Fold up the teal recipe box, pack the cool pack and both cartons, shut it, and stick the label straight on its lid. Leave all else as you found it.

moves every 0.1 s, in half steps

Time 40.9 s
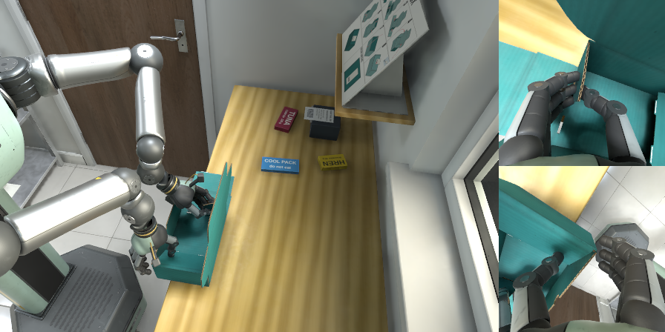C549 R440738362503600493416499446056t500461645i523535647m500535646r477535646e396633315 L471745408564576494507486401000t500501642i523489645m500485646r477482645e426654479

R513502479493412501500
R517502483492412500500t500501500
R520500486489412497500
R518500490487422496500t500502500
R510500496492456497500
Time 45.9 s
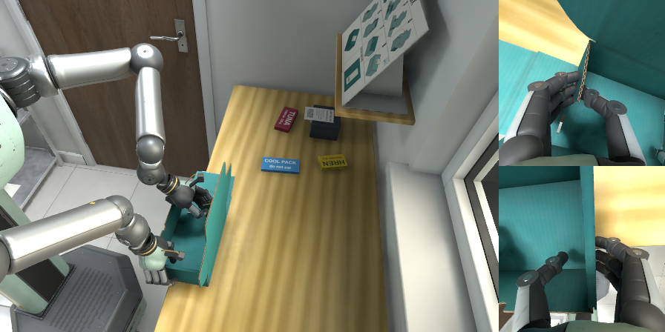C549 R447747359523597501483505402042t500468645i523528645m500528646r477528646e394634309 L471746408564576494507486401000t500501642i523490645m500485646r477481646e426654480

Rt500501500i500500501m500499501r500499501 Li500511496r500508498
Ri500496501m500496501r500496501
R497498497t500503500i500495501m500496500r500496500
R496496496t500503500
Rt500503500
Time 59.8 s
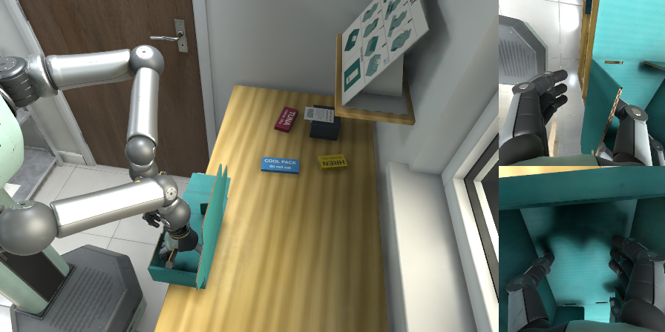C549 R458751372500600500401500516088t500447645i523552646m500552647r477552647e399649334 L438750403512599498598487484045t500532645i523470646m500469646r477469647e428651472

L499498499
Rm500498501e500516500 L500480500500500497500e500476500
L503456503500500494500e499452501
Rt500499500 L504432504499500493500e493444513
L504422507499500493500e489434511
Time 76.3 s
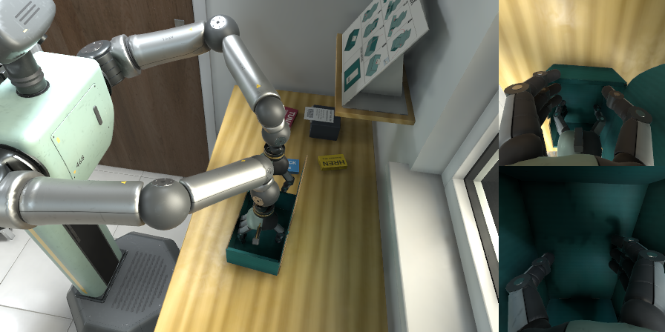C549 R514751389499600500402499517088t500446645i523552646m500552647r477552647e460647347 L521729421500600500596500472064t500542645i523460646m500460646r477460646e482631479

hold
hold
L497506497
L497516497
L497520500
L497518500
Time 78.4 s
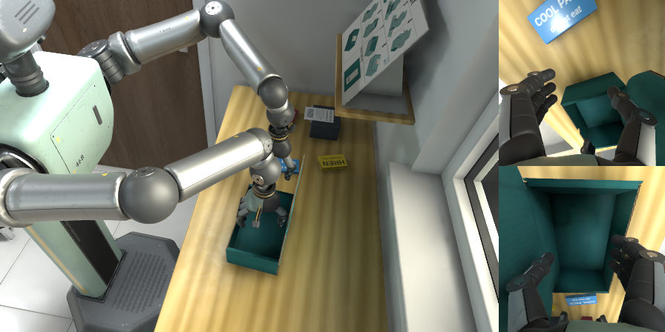C549 R513724386502600504402501518088t500446645i523552646m500552647r477552647e457631337 L525723437500600500573500432081t500550645i523452646m500451647r477452646e479625489

R467452405534508483500e433480321 L513496555501558499500
R463460401538510482500e413502323 L510494552501556499500
R462466400540510483500 L511494557500556500500
R462466397541510482500 L514496562500556500500e494506523
R463464393542510480500 L516504566500560500500e496514527
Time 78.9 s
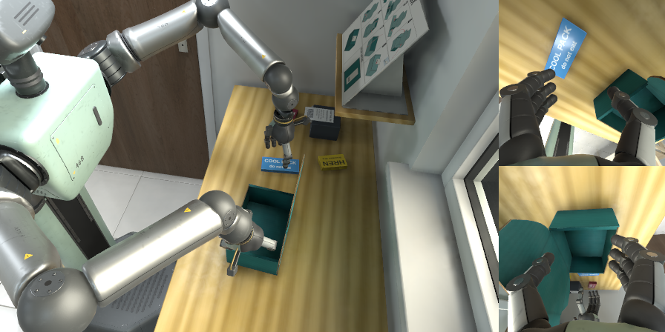C549 R504712360520591537405509529088t500446645i523552646m500552647r477552647e430632289 L530723452500600500527500404081t500550644i523452646m500451647r477452646e475623497

R469464393542510480500 L514514565501560499500e497520525
R494454407537508486500 L513540555501550499500e504536518
R530444431530504493500 L509576537500532500500e513562510
R551444457521500499500 L507588521500516500500e516562499
R551458480513498501500 L504576510e514550491
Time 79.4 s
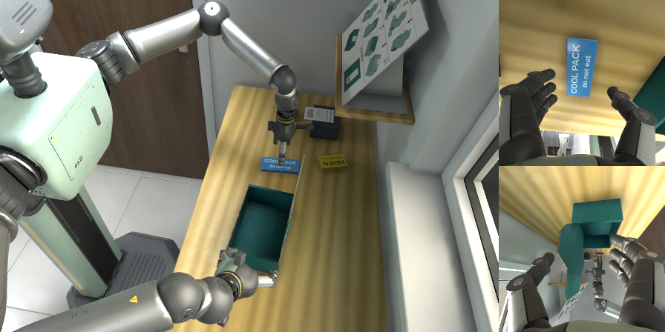C549 R507699339532573561407510537088t500446645i523552646m500552647r477552647e410639274 L533737465500600500490500400081t500550644i523452646m500451647r477452646e476634502

R533472493506498503500 L500542500e508532494
L494514500e506518494
R496494499
hold
hold
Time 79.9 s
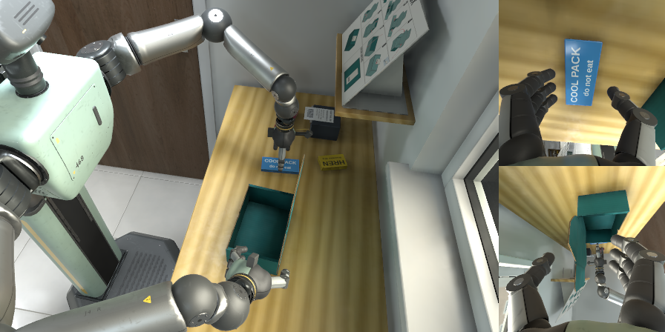C549 R511695338530571563407508536088t500446645i523552646m500552647r477552647e413637276 L533742465501600501490501401081t500550644i523452646m500451647r477452646e477638503

L500514503
L500534506500502500500
L499542507
L499538504
L499524501
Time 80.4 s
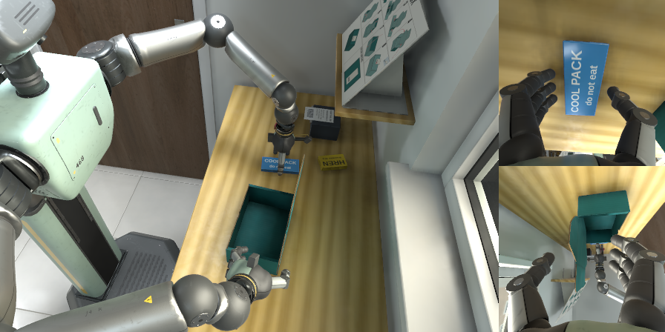C549 R511696338530572563407507536088t500446645i523552646m500552647r477552647e413637276 L533750465500600500489501401081t500550644i523452646m500451647r477452646e478642502

hold
hold
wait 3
L497498503
hold
hold
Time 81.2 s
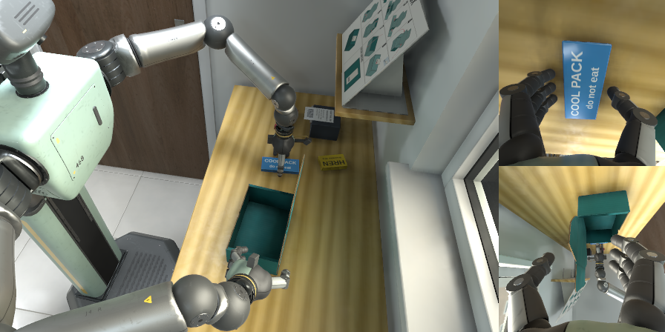C549 R511696338530572563407507536088t500446645i523552646m500552647r477552647e413637276 L533751466501600501489501401081t500550644i523452646m500451647r477452646e478643502

L499498501i500501500r500501500
Lt500496500i500504500m500503499r500504500
Lt500493500i500508500m500507499r500508500
Lt500490500i500510500m500509500r500510500
Lt500490500i500511500m500511500r500511500
Lt500492500i500512500m500511500r500511500
Lt500500501i500505500m500511500r500505500
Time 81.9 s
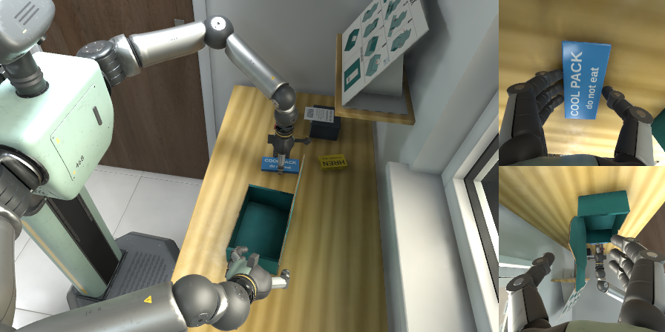C549 R511696338530572563407507536088t500446645i523552646m500552647r477552647e413637276 L533751466501600501489501401060t500541645i523464646m500463646r477464647e478643502

Lt500502500i500499500m500505500r500499500
Lt500496500i500501500m500499500r500501500
Lt500489499i500504500m500501500r500504500
Lt500485498i500506499m500503499r500506499
Li500506499m500505499r500507499
Lt500487498i500508499m500507499r500508499
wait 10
L497472500
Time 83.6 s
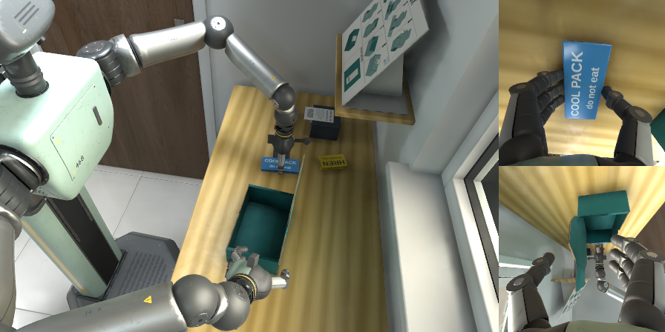C549 R511696338530572563407507536088t500446645i523552646m500552647r477552647e413637276 L533751466501600501489501401057t500540645i523465647m500465646r477466647e478643502

L497444500
L497420500
R496498501 L496410499
L497408494500498500500
L493416484501492501500
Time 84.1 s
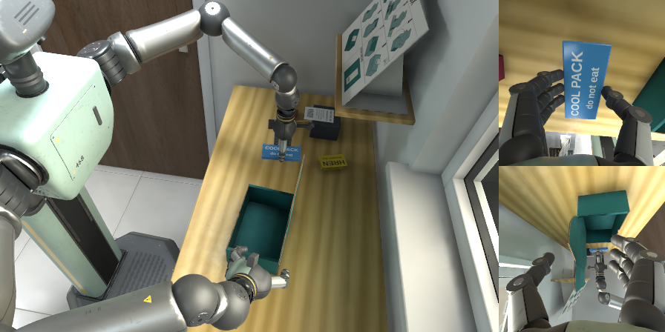C549 R511696338530572563407507536088t500446645i523552646m500552647r477552647e413637276 L533731465501600500489500401057t500540645i523465647m500465646r477466647e475633505

L484440451501472501500
L476466414500454500500
L470488394500444500500e521496445
L469498390499438501500e522492432
L466502390499436501500e522496426
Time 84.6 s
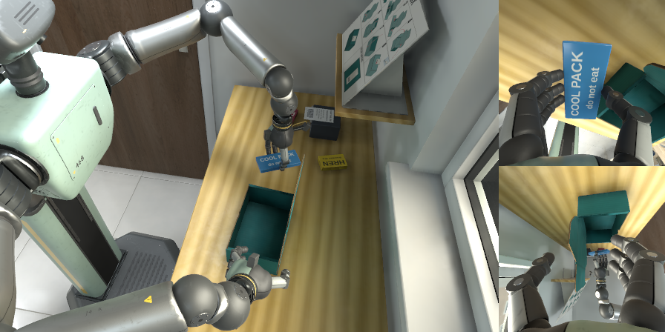C549 R511696338530572563407507536088t500446645i523552646m500552647r477552647e413637276 L528723446501600501525501403057t500540645i523465647m500465646r477466647e478628494

L467504391500436500500e518494422
L469502393499436499500e517500421
L470502394499438499500e513500417
L469502393499436501500e510504411
L469502393499436501500e507510408
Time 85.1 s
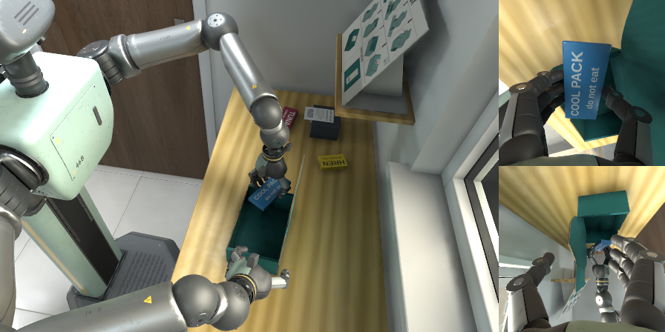C549 R511696338530572563407507536088t500446645i523552646m500552647r477552647e413637276 L519725413500600501579500439057t500540645i523465647m500465646r477466647e482628472

L471502404499446499500e501506414
L474500418499454499500e497502424
L481498448499468499500
L489498472500482500500
L496500490499492501500
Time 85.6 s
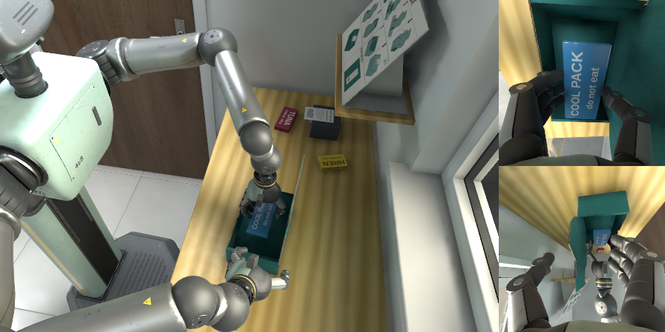C549 R511696337530571563407507536088t500446645i523552646m500552647r477552647e413637276 L514725394501600501595500470057t500540645i523465647m500465646r477466647e482629456

L497498497
hold
hold
hold
hold
L499498504
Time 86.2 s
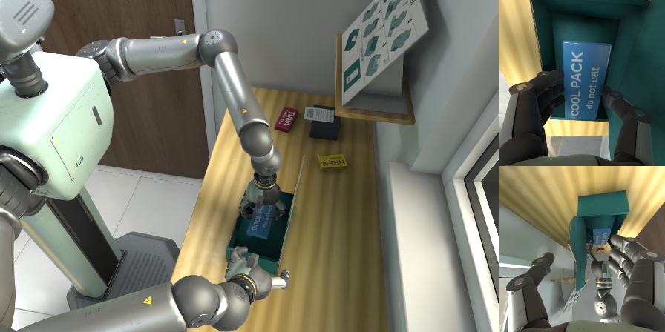C549 R511696337530571563407507536088t500446645i523552646m500552647r477552647e413637276 L514725393500600500596500472057t500540645i523465647m500465646r477466647e482629456

L500498506
hold
hold
hold
L499518501
L500542503501498499500
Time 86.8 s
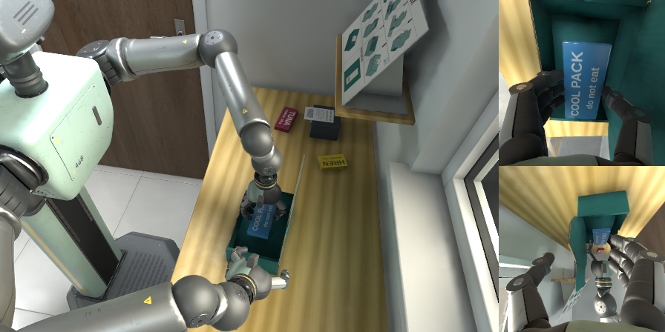C549 R511696338530571563407507536088t500446645i523552646m500552647r477552647e413637276 L514727393500600500596500472057t500540645i523465647m500465646r477466647e482630456

L501554504
L500556503
L500556503
L497556503
L497550503
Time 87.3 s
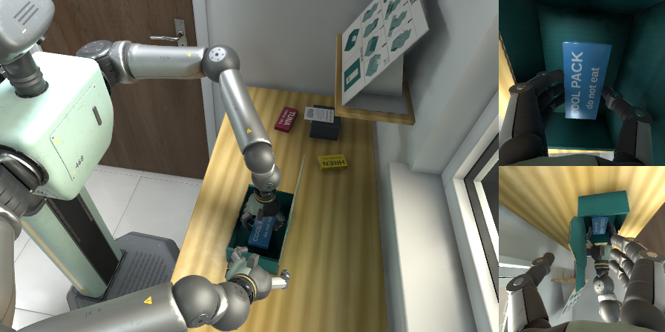C549 R511696338530572563407507536088t500446645i523552646m500552647r477552647e413637276 L515743394500600501596500473057t500540645i523465647m500465646r477466647e483640454

L497544503
L499534501
L499522501
L499510504
hold
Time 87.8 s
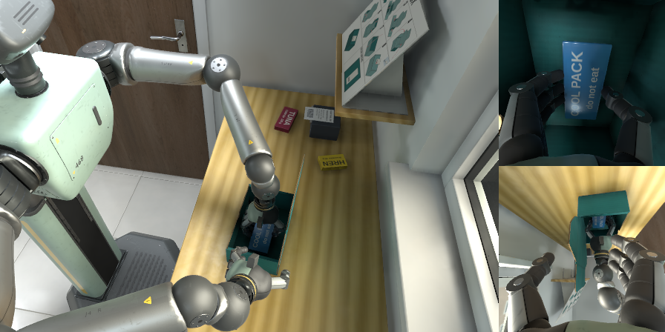C549 R511696338530571563407507536088t500446645i523552646m500552647r477552647e413637276 L515751394501600501596500473057t500540645i523465647m500465646r477466647e484645452

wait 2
L497500503t500493500i500504500m500503500r500504500
L497498503t500501500i500501500m500501500r500501500
L497496503i500499500m500499500r500499500
L497490503
L497468503t500501500i500499500m500498500r500499500
